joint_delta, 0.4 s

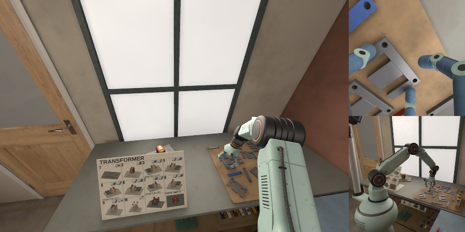R joints 27 50 81 16 51 -64, 527 -218 34, 1 20 -98, 90 43 10, 72, tips 0 -56 146, 23 13 143, -39 31 147. Torso joints 321. Base. Camera 56 198 734, 84 -11 -53, -13 -99 0

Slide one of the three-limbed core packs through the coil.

R493471505499522510485t500514499i501500500m515483497 B500500500
